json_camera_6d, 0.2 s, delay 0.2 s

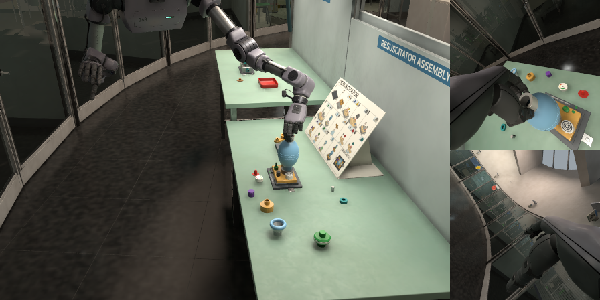R -464 -214 1426, 0 93 -38, 38 -35 -86, 96, tips 15 -12 123, 26 105 124, 5 106 125, -16 106 122, -40 102 103. L 269 -55 1667, 2 89 45, 45 -41 79, 26, tips 14 -25 124, 22 -68 125, 5 -66 124, -12 -43 56, -28 -40 51. Base. Camera 916, -2 -89 -45
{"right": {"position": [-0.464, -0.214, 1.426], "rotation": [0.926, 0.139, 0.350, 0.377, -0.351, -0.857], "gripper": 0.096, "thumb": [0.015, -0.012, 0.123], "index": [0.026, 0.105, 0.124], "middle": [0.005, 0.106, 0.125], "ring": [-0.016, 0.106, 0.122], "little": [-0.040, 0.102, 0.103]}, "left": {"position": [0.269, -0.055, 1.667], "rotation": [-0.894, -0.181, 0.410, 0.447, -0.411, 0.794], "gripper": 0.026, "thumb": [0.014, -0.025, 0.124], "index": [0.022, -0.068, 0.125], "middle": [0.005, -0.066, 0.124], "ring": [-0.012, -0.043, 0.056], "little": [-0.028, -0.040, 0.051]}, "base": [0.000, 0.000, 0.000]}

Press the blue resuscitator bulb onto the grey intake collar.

{"right": {"position": [-0.466, -0.214, 1.426], "rotation": [0.926, 0.140, 0.350, 0.377, -0.351, -0.857], "gripper": 0.096, "thumb": [0.015, -0.012, 0.123], "index": [0.026, 0.105, 0.124], "middle": [0.005, 0.106, 0.125], "ring": [-0.016, 0.106, 0.122], "little": [-0.040, 0.102, 0.103]}, "left": {"position": [0.266, -0.044, 1.677], "rotation": [-0.895, -0.184, 0.407, 0.446, -0.416, 0.793], "gripper": 0.011, "thumb": [0.022, -0.073, 0.099], "index": [0.020, -0.042, 0.115], "middle": [0.005, -0.044, 0.114], "ring": [-0.012, -0.042, 0.056], "little": [-0.028, -0.040, 0.051]}, "base": [0.000, 0.000, 0.000]}
